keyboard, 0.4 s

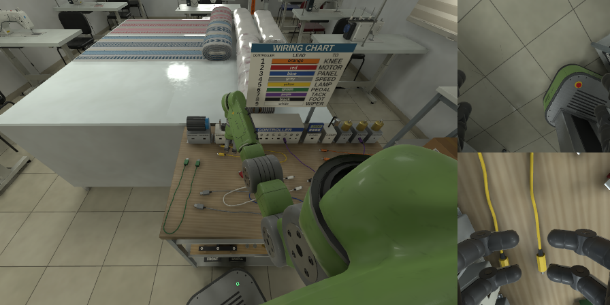R 21 642 575, 0 100 0, -23 0 -97, 24, tips 19 -20 131, 18 20 131, -18 20 131, -18 -20 131. L -565 681 -96, 0 100 0, 61 0 79, 126, tips 18 74 147, 18 -74 147, -18 -74 147, -18 74 147. Base. Head -30 50. Camera 707, 0 76 65, 100 0 0

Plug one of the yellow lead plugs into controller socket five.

R> a27 f23 s1 q7
